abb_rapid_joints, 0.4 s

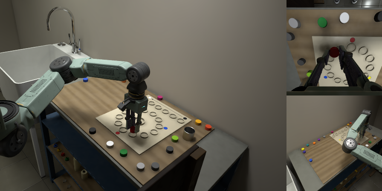R joints -32 106 74 103 70 101 105, 656 -182 85, 0 -1 -100, 0 100 -1, 28. Torso joints 579. Base. Camera 124 -700 678, 64 58 -51, 71 -70 9
MoveAbsJ [-31.6,106.0,73.7,102.7,70.2,101.2,104.6], vmax, fine, tool0;
g_MoveTo 27.9;
Set_torso [579.3];
Set_base [0.0,0.0,0.0];

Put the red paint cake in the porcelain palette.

MoveAbsJ [-41.4,104.9,73.4,107.0,70.1,100.7,110.3], vmax, fine, tool0;
g_MoveTo 19.4;
